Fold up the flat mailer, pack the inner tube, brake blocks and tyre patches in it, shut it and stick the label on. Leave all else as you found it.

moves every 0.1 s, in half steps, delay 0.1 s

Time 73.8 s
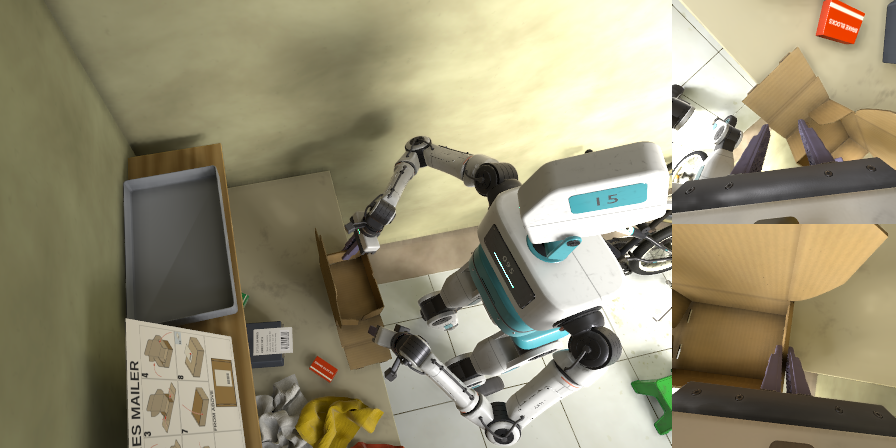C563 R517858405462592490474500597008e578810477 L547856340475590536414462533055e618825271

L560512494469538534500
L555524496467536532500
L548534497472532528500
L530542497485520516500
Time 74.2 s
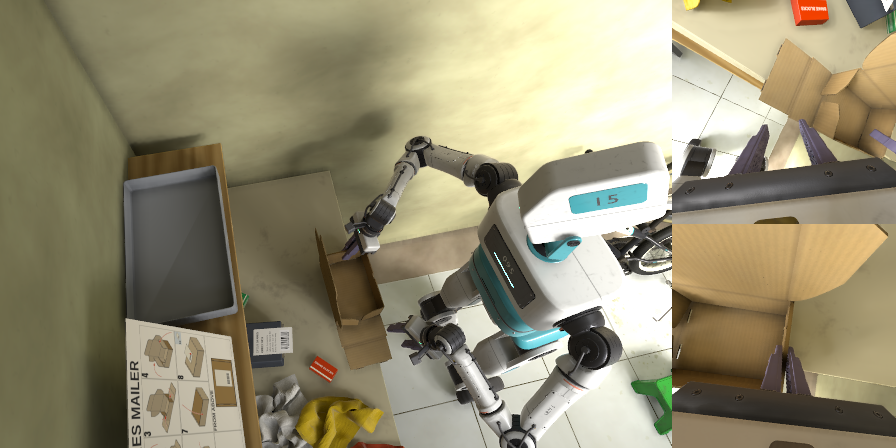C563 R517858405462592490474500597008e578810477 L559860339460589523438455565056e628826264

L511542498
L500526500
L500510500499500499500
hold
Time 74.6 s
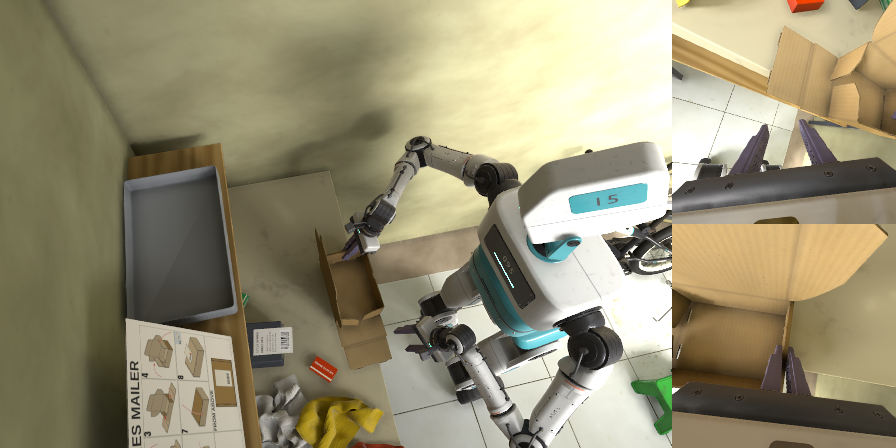C563 R517858405462592490474500597008e578810477 L562867338457588522444455570056e631827264

L500498500500500500500
L499500501
L496514498e502496496
L490530495
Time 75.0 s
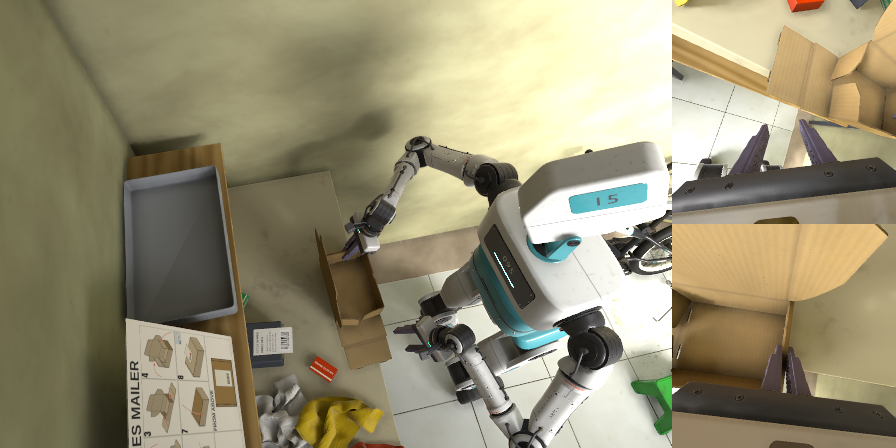C563 R517858405462592490474500597008e578810477 L561868338457588521444456570056e631827263

L481550491
L472560490
L460544488
L450518486
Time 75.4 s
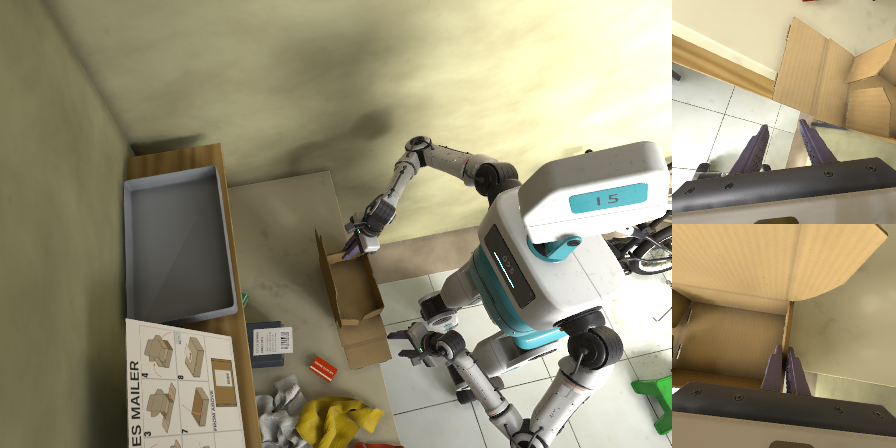C563 R517858405462592490474500597008e578810477 L555879336457588521444456570056e632828265

L452492489
L464472493
L477452499500500503500e475484496
L490440507498502504500e473482494
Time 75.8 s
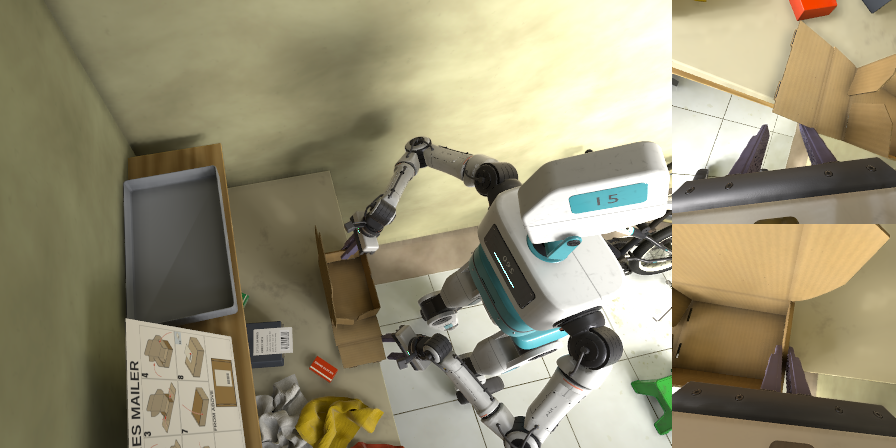C563 R516857405461591491478501598008e578810476 L548875334457588521444456570055e627826265

L495432518497506506500
L493424528495510510500
L487420533494514514500
L480416543491520517500
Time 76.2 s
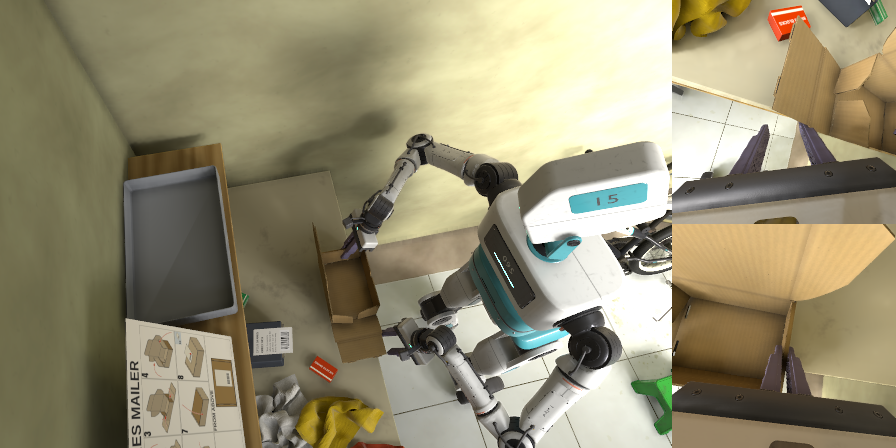C563 R516856405463592486477506597009e579808478 L547863336455587519448457574055e623823265

L467420544489526521500
L457434531485526522500
L452444525488522519500
L453456529491520514500
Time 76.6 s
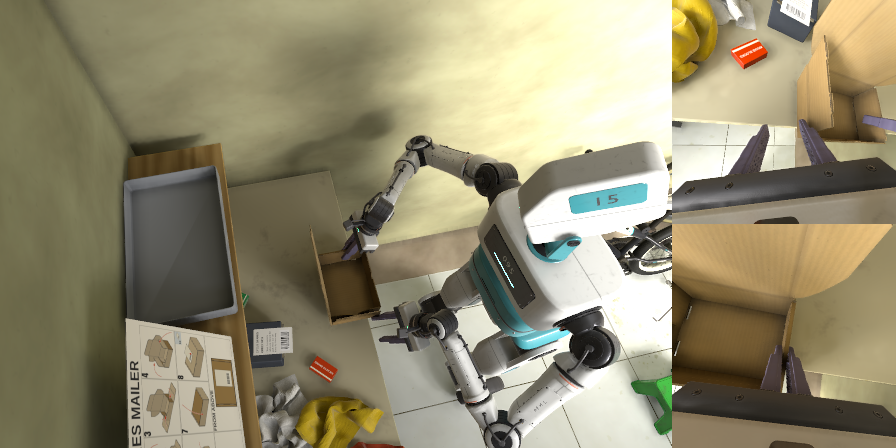C563 R517857405462592489475501597008e578809477 L539848344446582519471460587056e610817269

L460480536498514507500e466482522
L467498544504506499500e470490530
L472510550500504494500
L479522549491502490500
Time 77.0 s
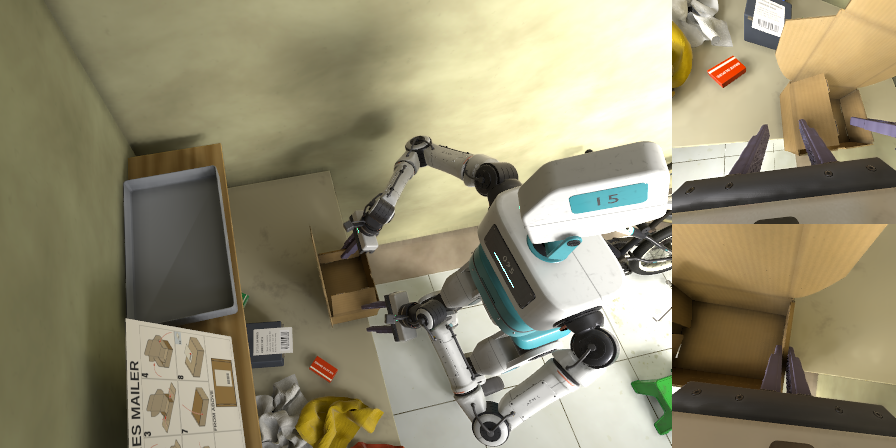C563 R516858406462592492476499597008e578810476 L531846352448583521477462590056e603814276

L486536532471502483500
L487542515458502481500
L490544495461500484500
L494550481468500489500
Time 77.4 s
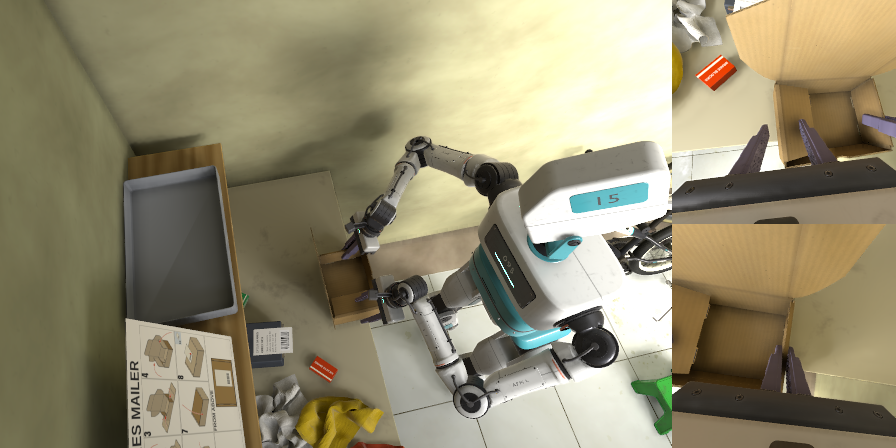C563 R516858406461592491476499597008e578810476 L528852356458591501476487596056e592808291

L497552473479498492500
L498536477489498497500
L501526480493500498500
L501518486494500500500
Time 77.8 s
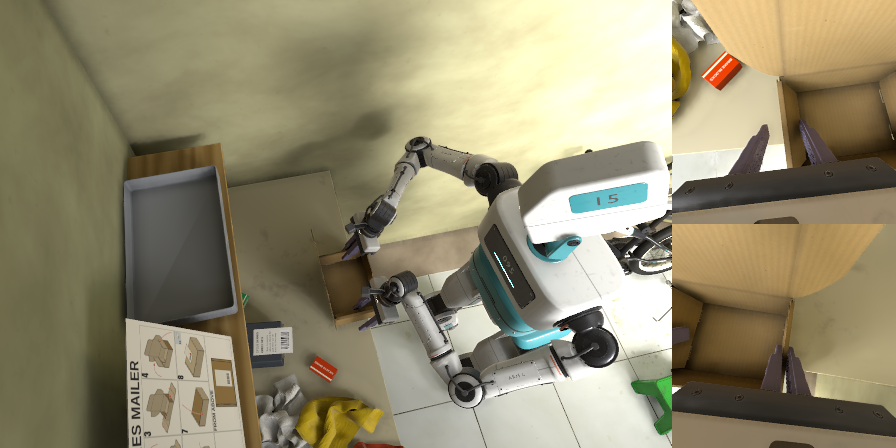C563 R517858405461592491475499597008e578810476 L528860352462592492475498597056e592809293

L500510492
L502506496499498499500
hold
hold
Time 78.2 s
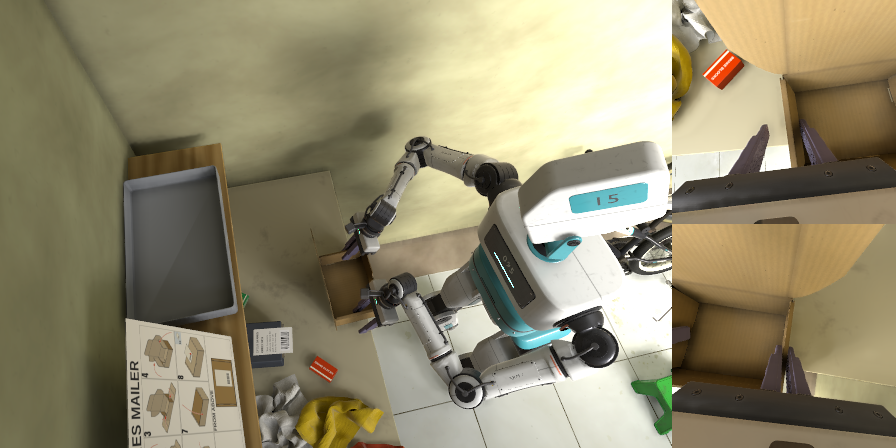C563 R517858405462592491475499597008e578810476 L528861351462592491475499597056e592809293

hold
L499500501500500500460
L497500506500500500460
L497498511499500501460
L495496513
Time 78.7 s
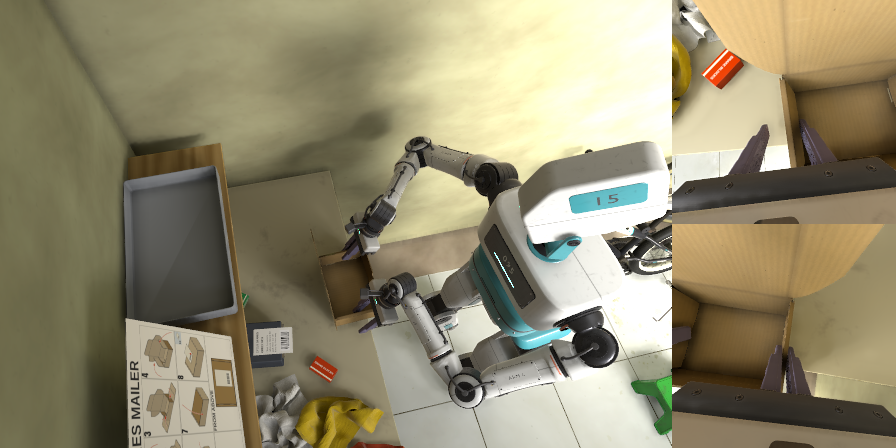C563 R517858405462592491475499597008e578810476 L528862352462592491475499597046e591809294

L497496508499500499465
L497500500
L497498503500500500500
L499498501
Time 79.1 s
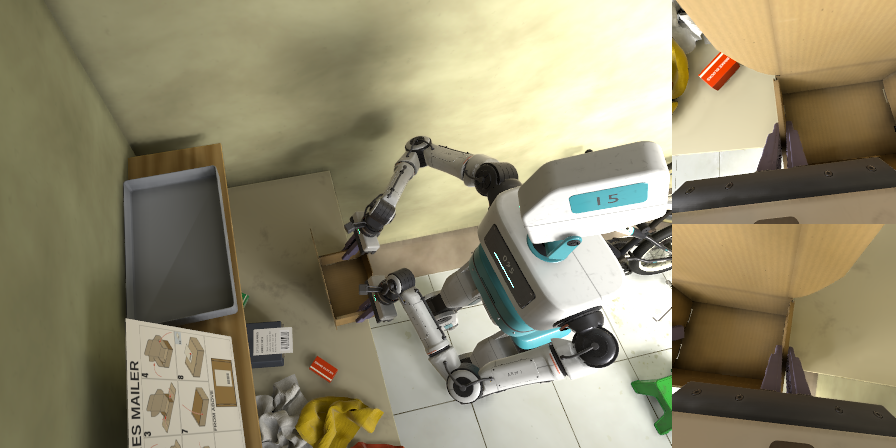C563 R517858405462592490475500597008e578809476 L527861353462592490475500597008e591809296

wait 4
L499498501
hold
hold
R498502507500500500510 L500496494501500501510
R495504515500500500509 L502494485500500500509e499494482
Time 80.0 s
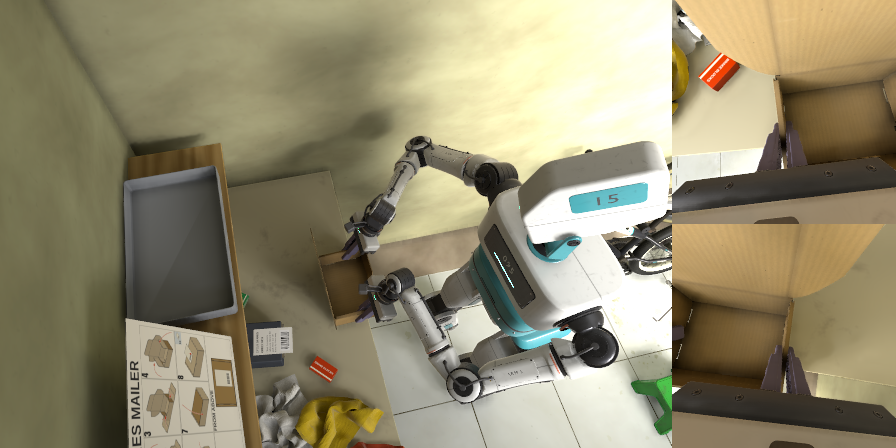C563 R517858405462592490475501597008e578809477 L527861353462592490475501597008e591808296

R492504527 L506494473
R489506532501500501500 L506496468
R488512535 L506504468
R488516535507502502500 L503516468
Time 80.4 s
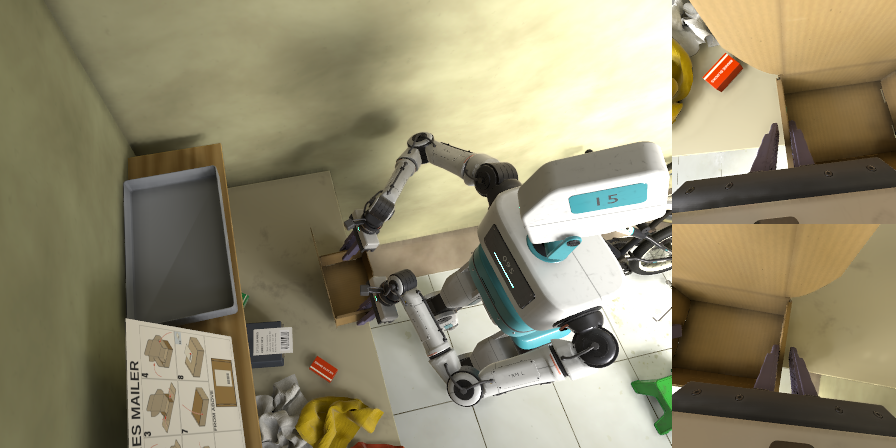C563 R517858406462592486474504596020e580808479 L528860352461592491476500597020e591808294

R487522536 L502522466
R487530536 L502524466
R487536539508504500507 L502526466
R485542540 L500528467
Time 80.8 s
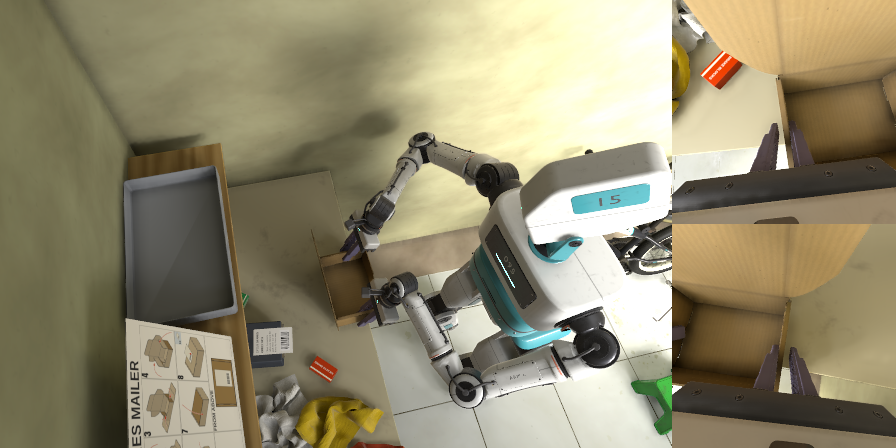C563 R517858405462591486473504596020e580808479 L528862352461592491476499597020e592809293

R485548543 L500528467
R485548543 L500530467
R488536538 L499522472
R487522531 L494510478
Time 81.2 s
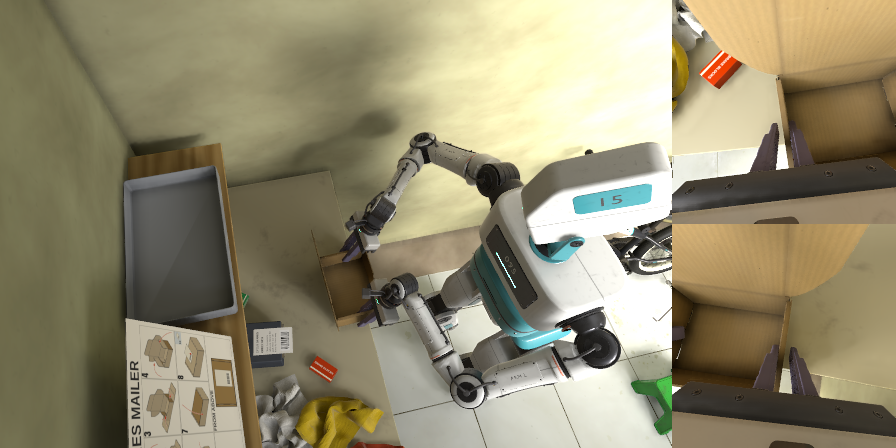C563 R517859405461591486473503596020e580809479 L528862352461592492476499597019e592809293

R482510522 L485500481
R473502511 L471490480497500500500
R463498501504504499500 L462490473499502499500
R456496496503506500500 L452494468
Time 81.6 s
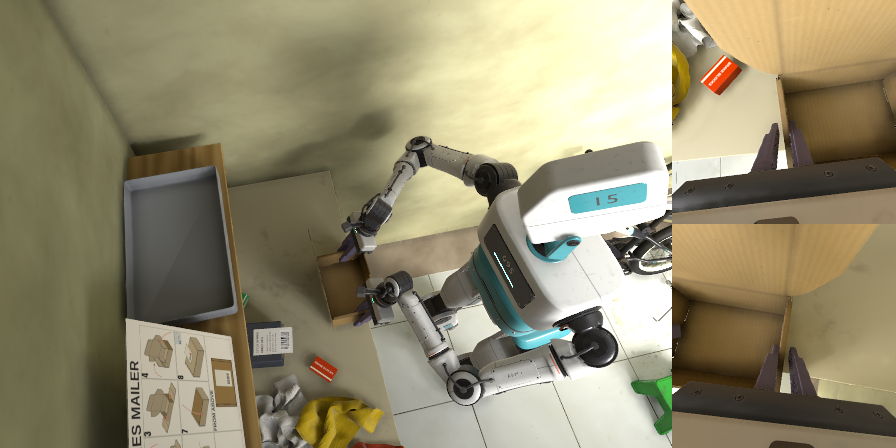C563 R512859405462592488475502597018e577811475 L523860351462592491477500597018e590807295

R453498496504506502500 L452500468500502500500
R455502498 L455502468499502501500
R460504498504504502500 L460504471499502501500e493484495
R467502500 L467504476
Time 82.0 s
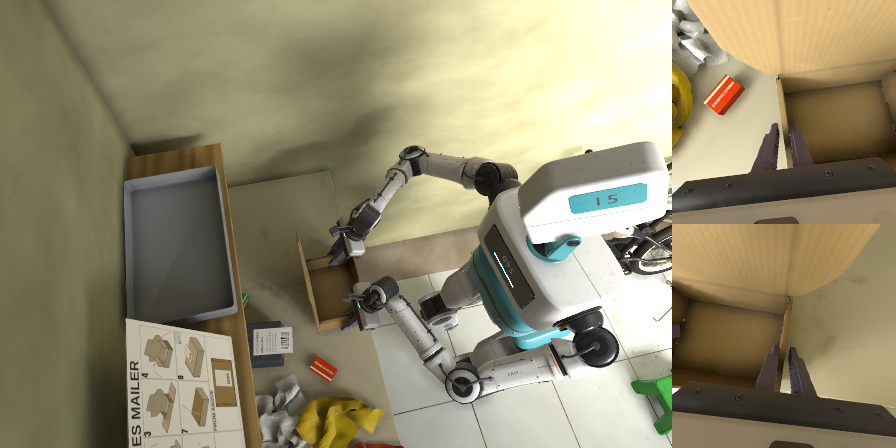C563 R504859401462592490477502597018e572813468 L513860347462592492479500598018e588804296

R482498498 L479498489
R495488491 L490488504
R500460492501502501510 L495460507
R500432494 L498434504500500500500
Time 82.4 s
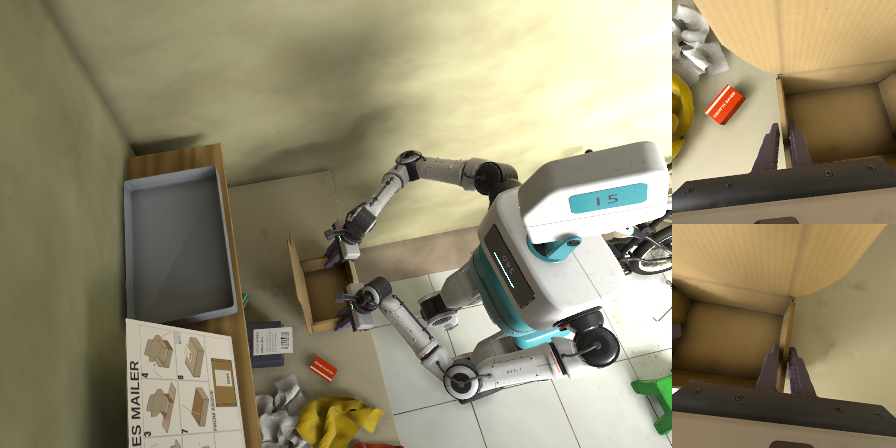C563 R502855399461592491478500598017e569813465 L510857347462592491479500598017e586801298

R500428500 L500430500
R500440500 L501442499
R499466501500500500490 L500468500
L500490500
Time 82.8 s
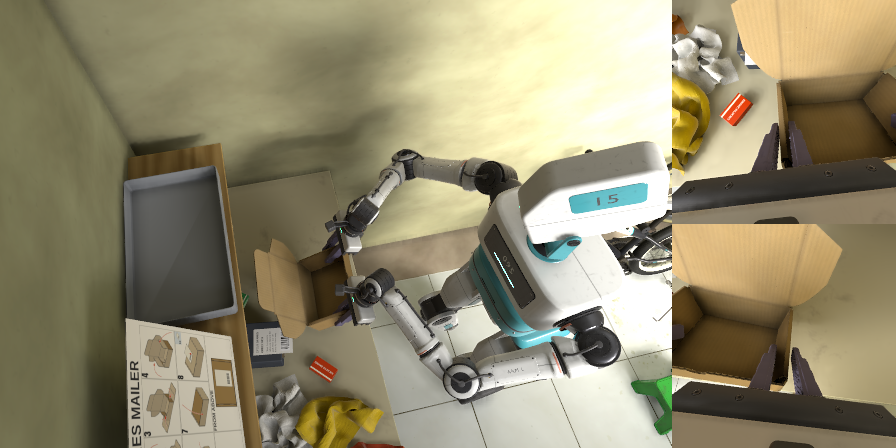C563 R502843399461592491479500598027e565810464 L510844347462592492479500598017e584796297

hold
hold
hold
hold
R500508500 L500508500
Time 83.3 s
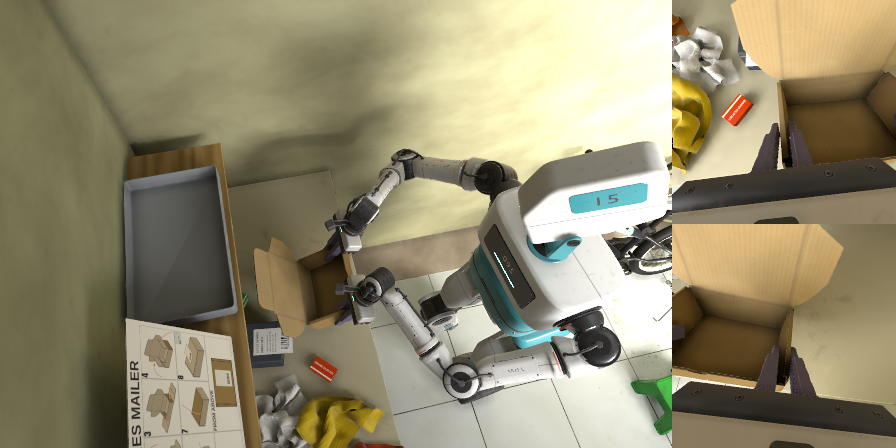C563 R502843399461592491479501598017e565810464 L510844347462592492479500598018e584796297

R501518501 L500518500
R501530501 L501530499
R501536501 L503536500
R504536502 L506536500
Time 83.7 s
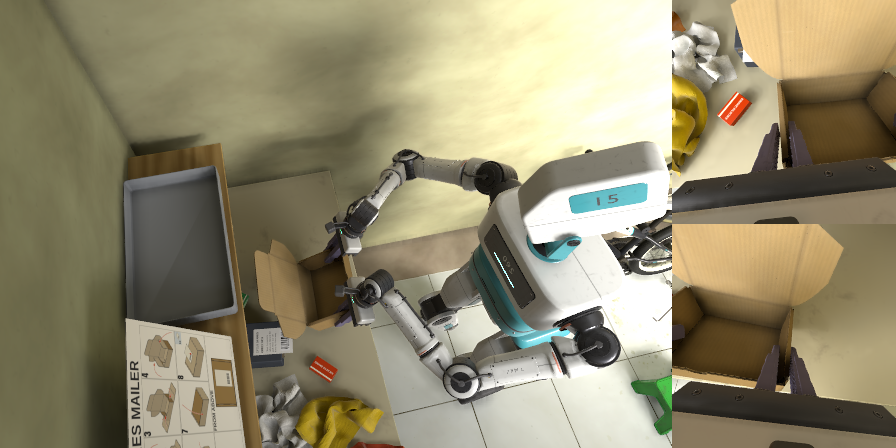C563 R502849399461592491479501598017e567812465 L511850347462592492479500598017e586799297

R507532502 L507532502
R508530503 L508530500e504508496
R506528503 L506528500
R503526503 L503524500
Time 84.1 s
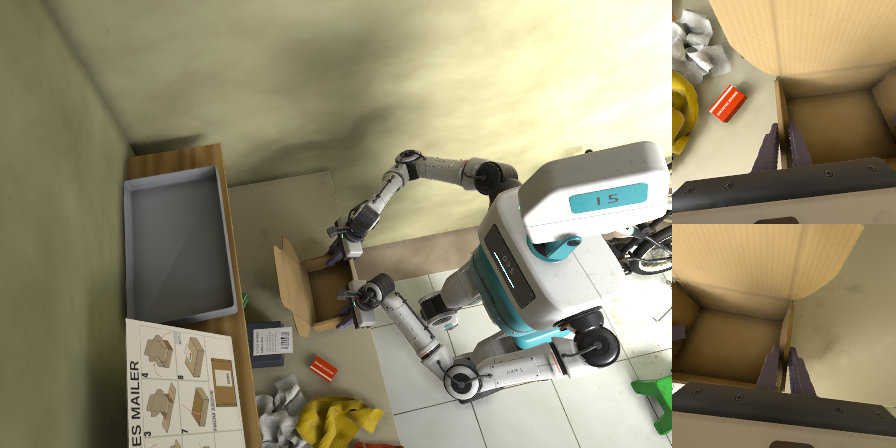C563 R504855399461592491479501598017e570813466 L512857348462592491479500598017e587801297

R501522501 L501522499
R500518500 L501516499
R500512500 L501512499
hold
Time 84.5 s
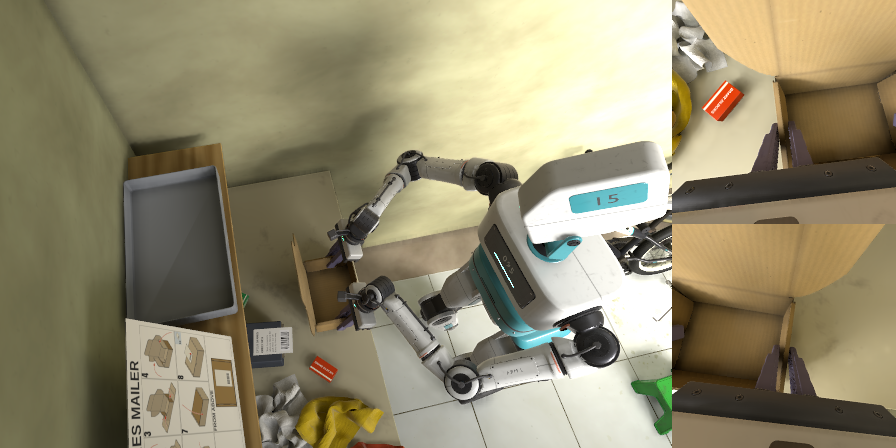C563 R504859399461592491479500598017e571815466 L512861348462592492479500598017e588803297

L499502499
hold
L500500500
hold
R500500506 L502498493
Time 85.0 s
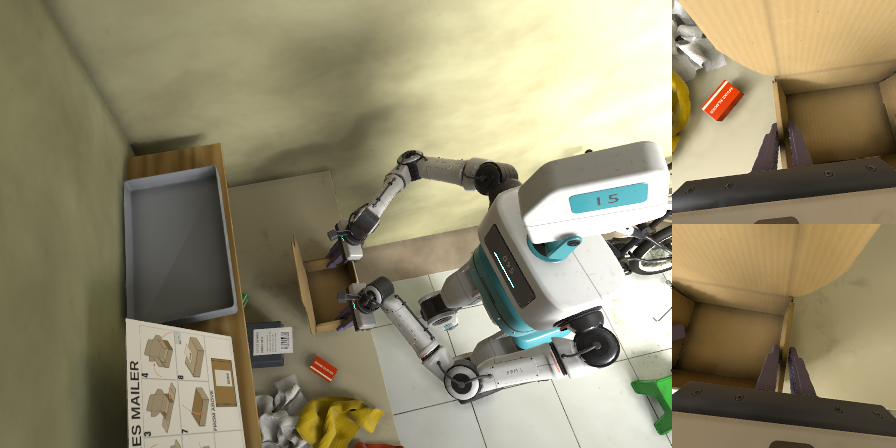C563 R504859399461592491479500598017e571815466 L512861348462592492479500598017e588803297

R498498513 L502498487
R496498517 L504498483
R495500518 L504498483
R495504518 L501506480
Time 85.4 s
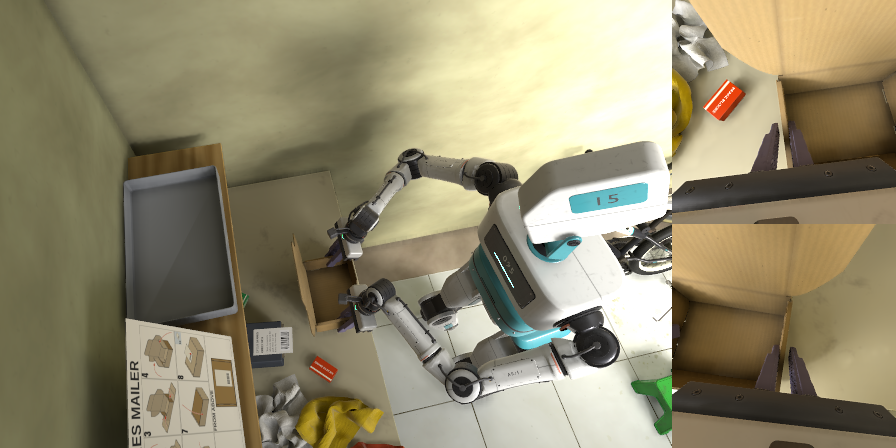C563 R504859401461592490478501598018e572814468 L513860347461592493480499598019e588804295

R495510518 L500512479
R495514518 L500516479
R495518518 L501516480
R496522520 L499518482
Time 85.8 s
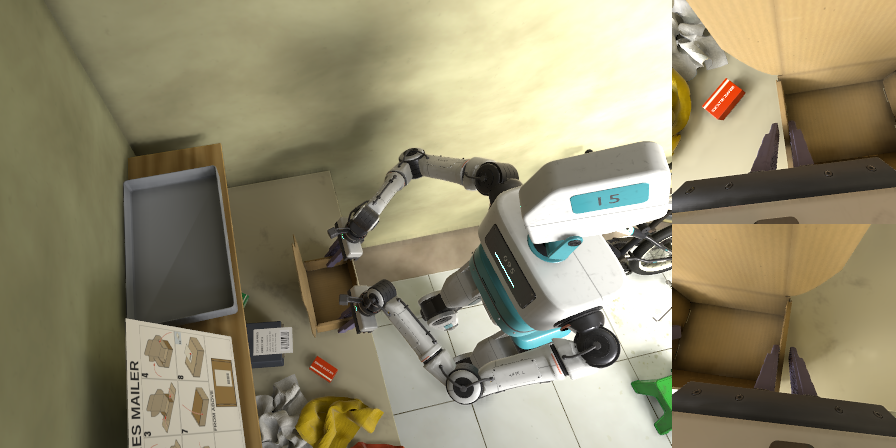C563 R504859401461591489478502598019e572814468 L513861347461592493479499598019e589804295

R496524520 L499520482
R496526520 L500522479
hold
hold
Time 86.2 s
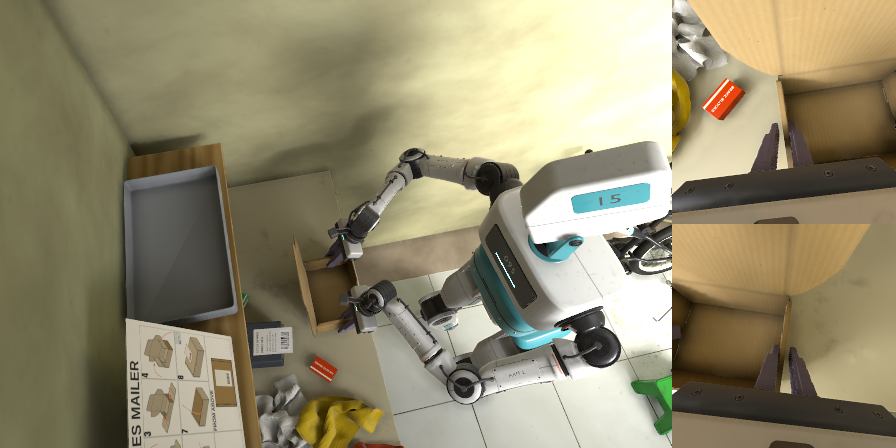C563 R504860400460591489478502598019e573814468 L513861347461592493480499598019e589804295

hold
R494522527 L501522475
R493522534 L503524468
R492526539 L503526462
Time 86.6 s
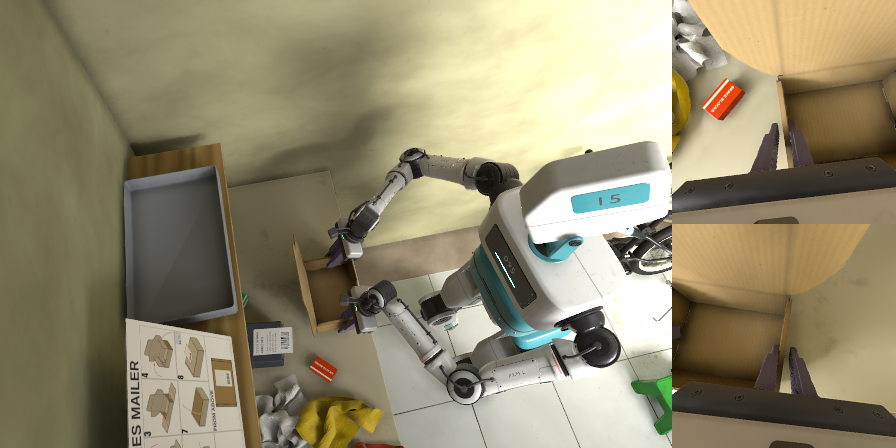C563 R504860401460591488478503597020e573814468 L513861346461592494480498598020e589805295

R491530543 L505530455
R491536546507502499507 L505536455
R491542546 L505544452494498497507
R489548548 L505550452
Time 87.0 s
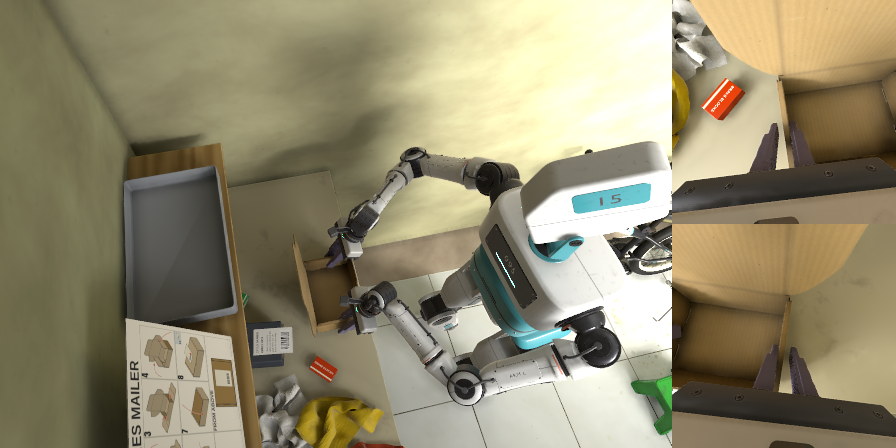C563 R504860401460591488477503597021e573814469 L513861346460592494480497598021e589805295

R489552548 L505554452
R491554549
R494506500500500497510 L494506500499500499500
R493506501499500499500
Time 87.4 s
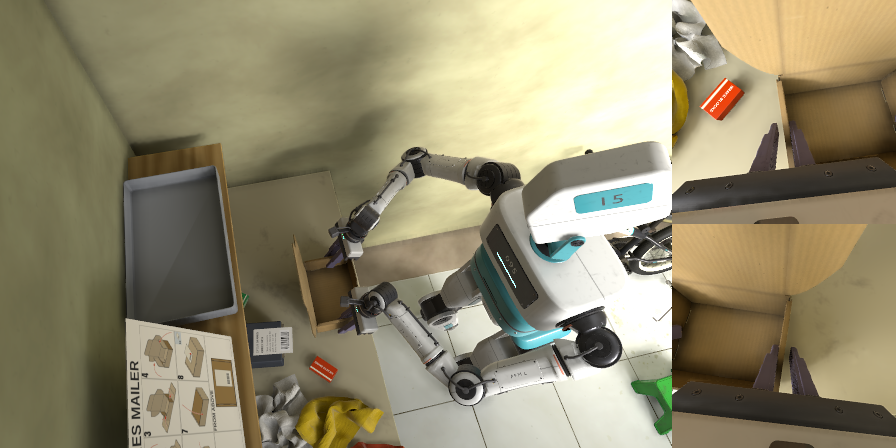C563 R504862402461591489479503598031e573815468 L513862347462592493479498598018e589805295

R493498493497498503490
R503498500500498503500 L503498497501502501500
hold
R499502501 L499502501
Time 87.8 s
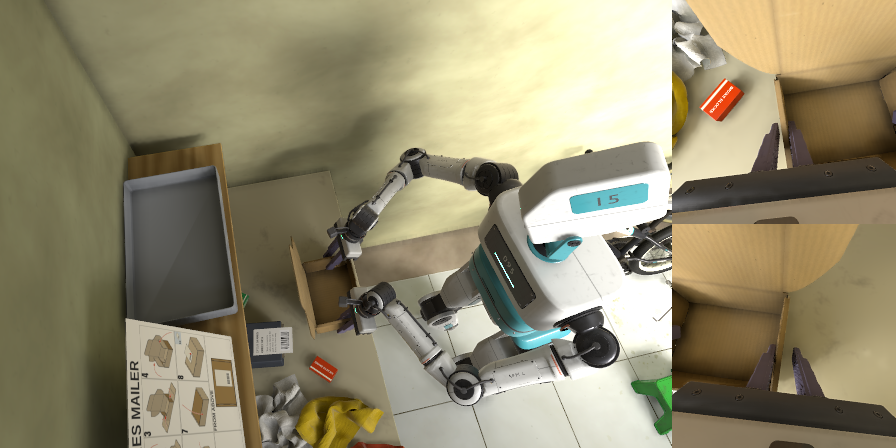C563 R503861400460591487477504597021e574815469 L512862347461592495480497598018e589805295

hold
hold
R500502503500500500505 L500502497500500500508
hold
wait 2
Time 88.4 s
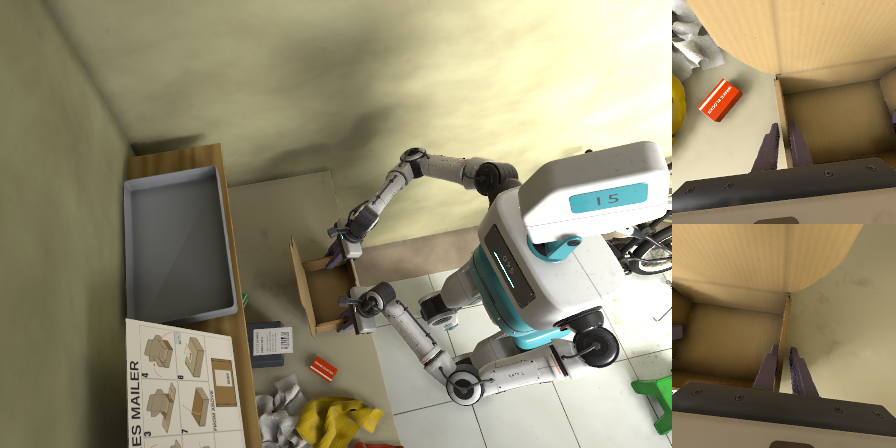C563 R503861401460591487477504597026e574815469 L512862347460592495480497598019e589806294

hold
R499500499501500499500
R500500497 L499500501499500499500
R500502494504500499500 L500502503497498500500
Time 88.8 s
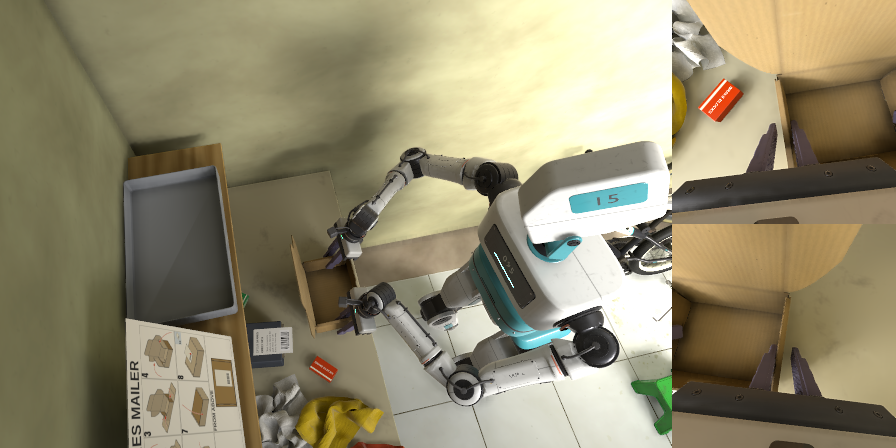C563 R503861400460591487477504597026e574815468 L512862347461592495480497598026e589805295

R503502492506502497500 L500502503496498498500
R503502492504502499500
R503504494504500499500 L499502501497500500500
hold
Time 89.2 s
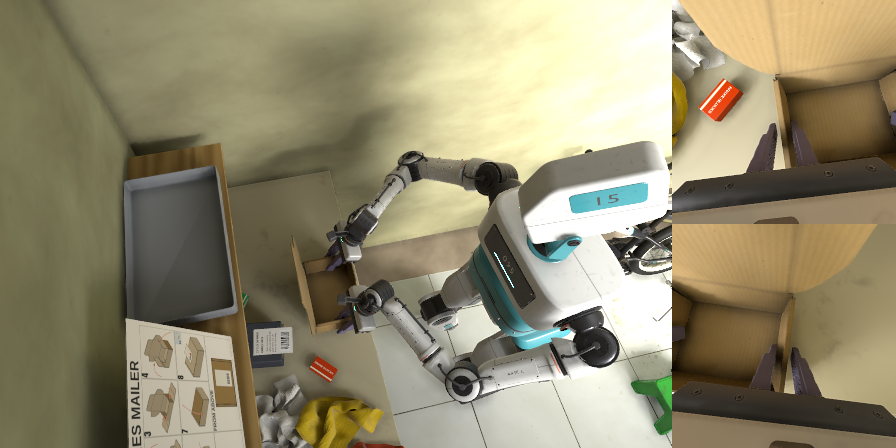C563 R503862399461591490478501598026e572816465 L512863347462592493479499598026e589805297

hold
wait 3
L501504499
R501502501
hold
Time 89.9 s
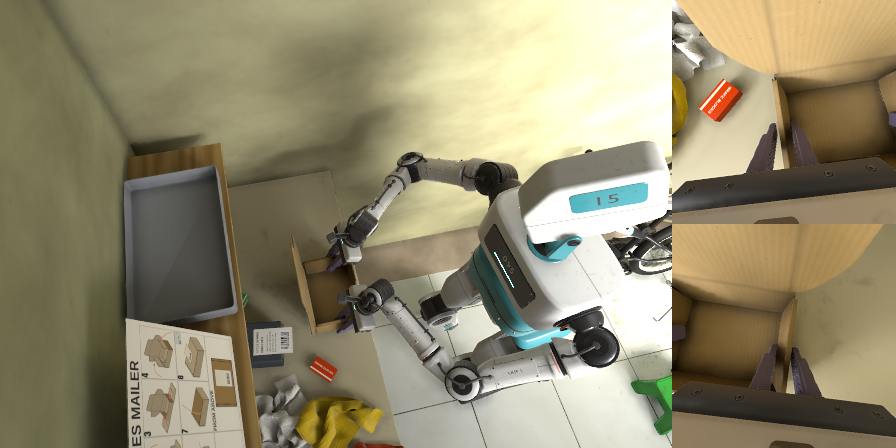C563 R504862399461592491478500597026e572816465 L512863347461592492479500598026e589805297

hold
R499500501500500500540 L500502500499500499474
R497498506503496503540 L500500500
R494492514506488503540 L501498501500498500500
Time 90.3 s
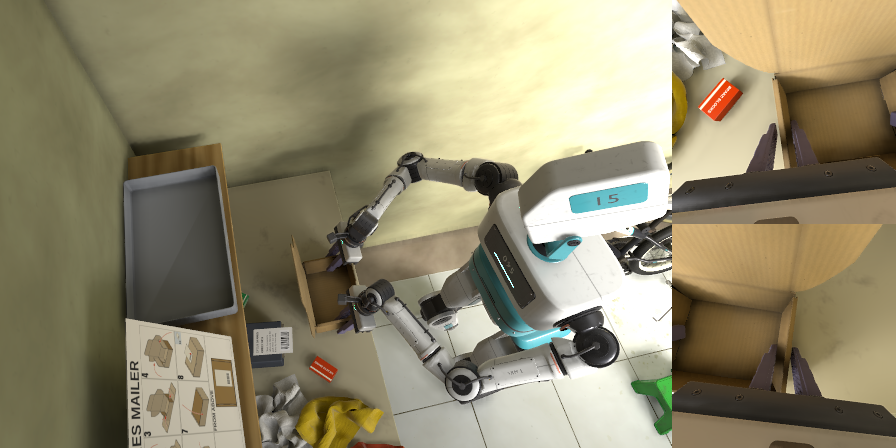C563 R504862399461592491477500597026e572815466 L512863347462592492479500598026e588805297

R490482522510478505540 L501496501
R486474526514470509537 L501496501
R488474514519460512500
R490472498523452514500
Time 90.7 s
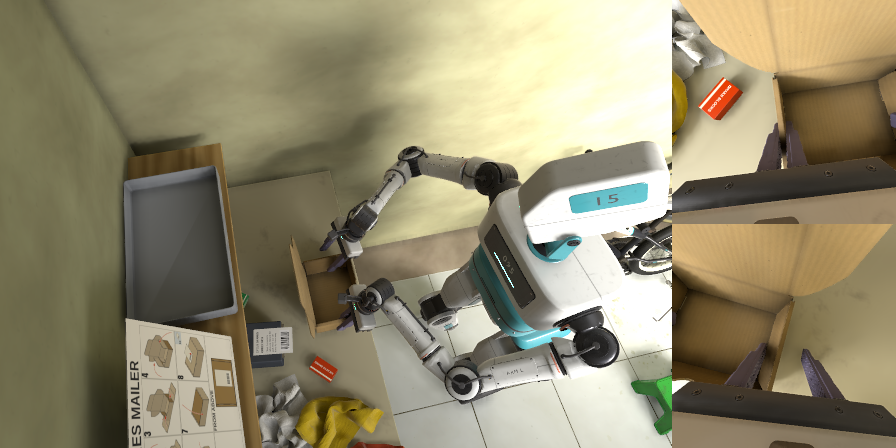C563 R501858403458590491460490591070e572810470 L513862348462592492479500598008e588805297

R492470491526448517500 L499502499500498500500
R493472490528448515500
R495480488529448511500
R498484486529448508500 L500500497
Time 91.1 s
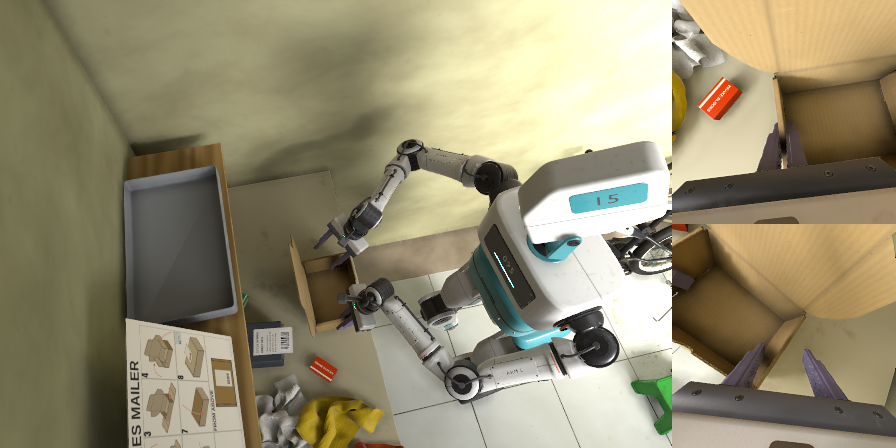C563 R500852401451587491431468565070e569806471 L512862348462592492478499598008e588805297

R501488486531448507500
R501490486532450506500
R502496487532450506500
R503502492531452504500
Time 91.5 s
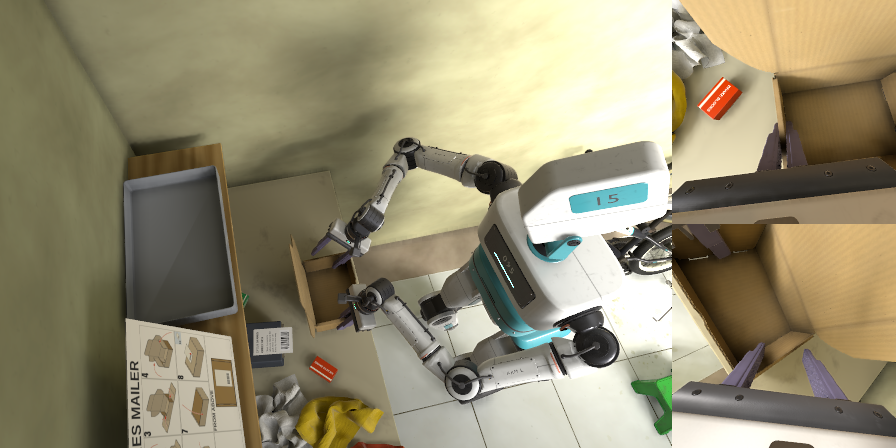C563 R500850398450586492415453525070e566803470 L513862348462592493478499598008e588805297

R503502494524462503500
R501502499515474502500
R501502501510486502500
hold
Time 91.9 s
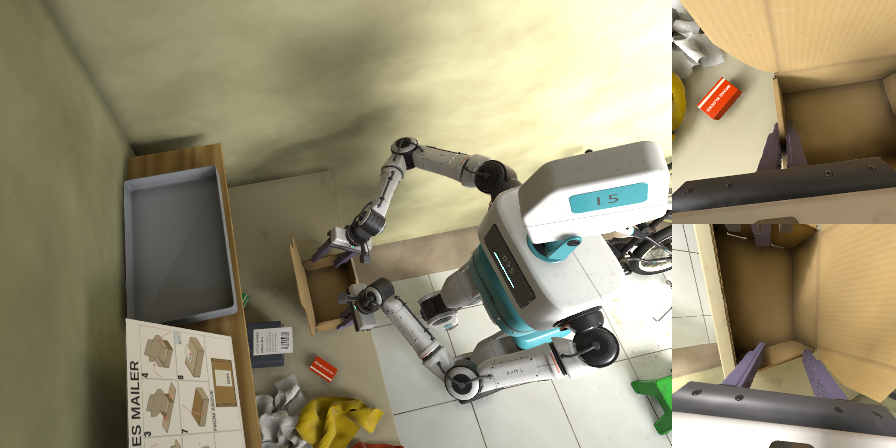C563 R500850396450586492414449496070e565802470 L513862348462592492478499598008e588805298

R498500504
hold
hold
R498504510 L500504494
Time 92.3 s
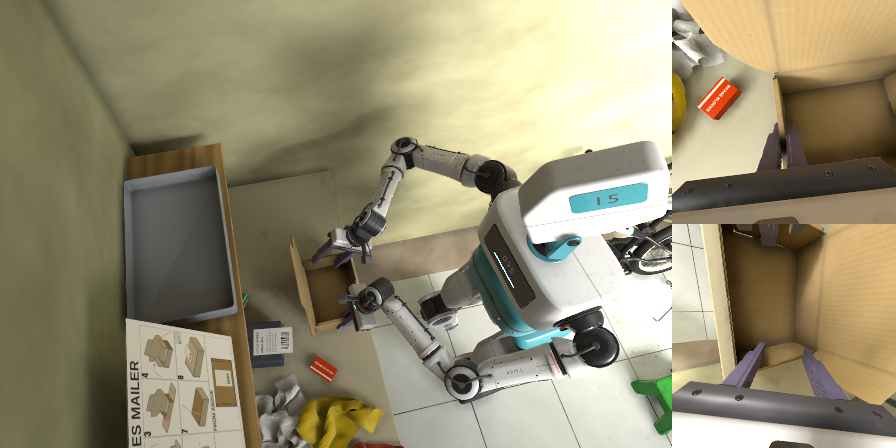C563 R500850396450586492414449494070e565802469 L513862348462592492478499598008e588805298

R498508513 L500506494
R497514514 L500508494
R498518513
R498522513
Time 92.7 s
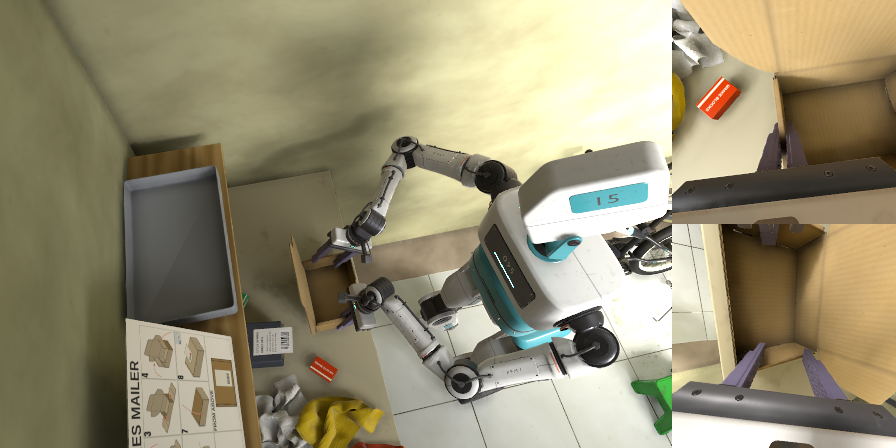C563 R500852397450586492414449495070e566802470 L513863348461592491478500597008e589805298

R497528511
R497534511 L500504492
R497540511
R498542513
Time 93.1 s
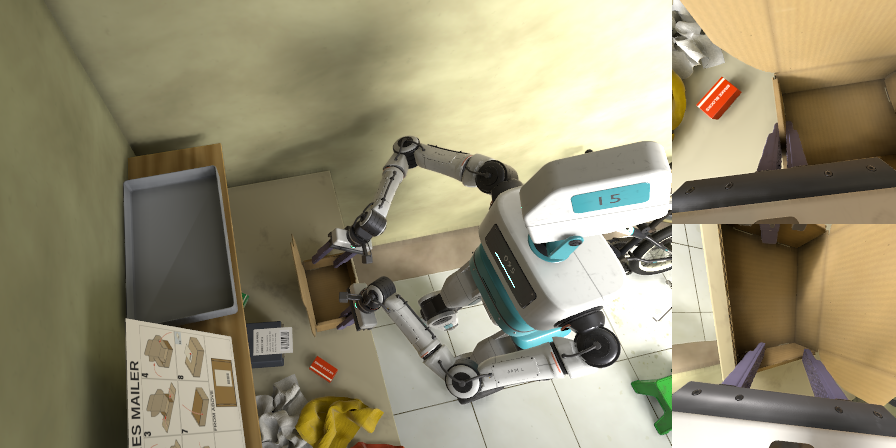C563 R500853397447585491415447495070e566803471 L513863348460591491478500597008e589805298

R498542513
hold
hold
hold
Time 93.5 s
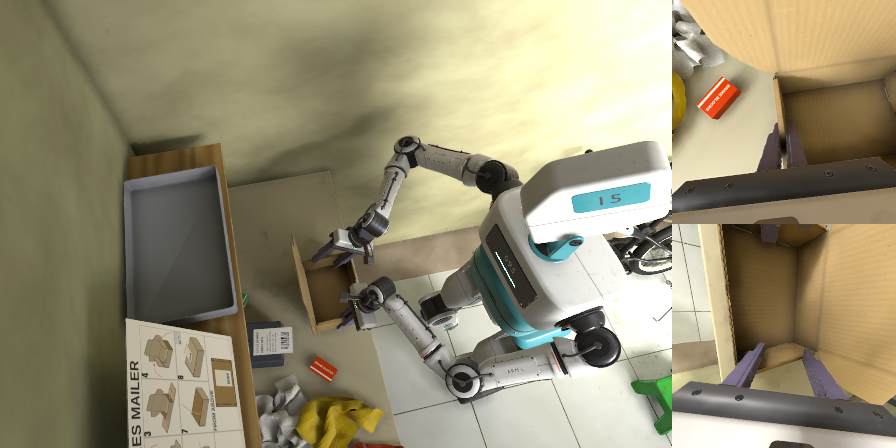C563 R500853397445583491417445495071e567803471 L513863348460591491478500597008e589805298

L500504492502502496510
R499540511 L502504490502502496508
R499544511
R499546511 L503504489
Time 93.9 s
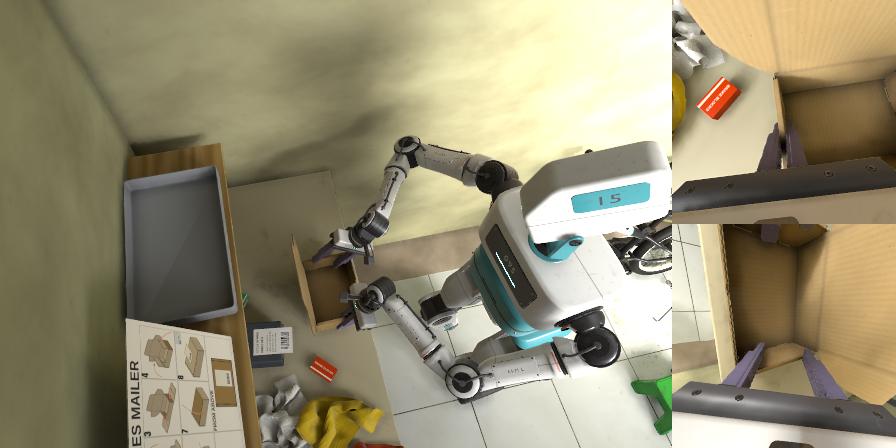C563 R500853397445583491417445495071e567803471 L513863348461591490477501597016e589806298

R499550511
R499552511
R501554513
R501556513
